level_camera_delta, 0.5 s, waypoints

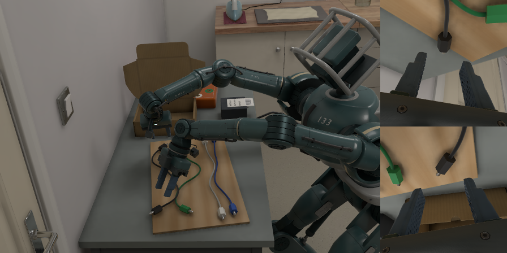R -171 838 1450, 7 89 45, -100 7 0, 52. L -143 844 1112, -42 86 -30, 55 -2 -84, 44. Base. Camera 1730, -3 49 87, 100 7 0

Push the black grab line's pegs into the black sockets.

R494520502509534508500 L494522498496494509500 B500500500
